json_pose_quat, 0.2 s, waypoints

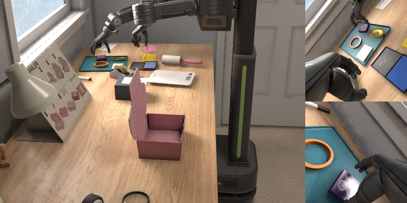R 680 -127 797, -3 -1 -100, 92 38 -3, 78, tips 13 -6 104, 20 85 106, 5 85 105, -9 34 55, -18 33 50. L 411 51 908, -18 3 -98, -97 17 18, 29, tips 12 -19 104, 20 -60 105, 6 -60 105, -8 -34 56, -18 -33 50. Base. Camera 37 2161 1590, 14 -89 -43, -99 -14 -2
{"right": {"position": [0.680, -0.127, 0.797], "rotation": [0.008, -0.555, -0.832, 0.012], "gripper": 0.078, "thumb": [0.013, -0.006, 0.104], "index": [0.020, 0.085, 0.106], "middle": [0.005, 0.085, 0.105], "ring": [-0.009, 0.034, 0.055], "little": [-0.018, 0.033, 0.050]}, "left": {"position": [0.411, 0.051, 0.908], "rotation": [0.058, 0.640, -0.763, -0.069], "gripper": 0.029, "thumb": [0.012, -0.019, 0.104], "index": [0.020, -0.060, 0.105], "middle": [0.006, -0.060, 0.105], "ring": [-0.008, -0.034, 0.056], "little": [-0.018, -0.033, 0.050]}, "base": [0.000, 0.000, 0.000]}

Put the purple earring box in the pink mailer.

{"right": {"position": [0.681, -0.128, 0.775], "rotation": [-0.001, -0.559, -0.829, -0.002], "little": [-0.018, 0.033, 0.049]}, "left": {"ring": [-0.008, -0.034, 0.055], "little": [-0.017, -0.033, 0.050]}}
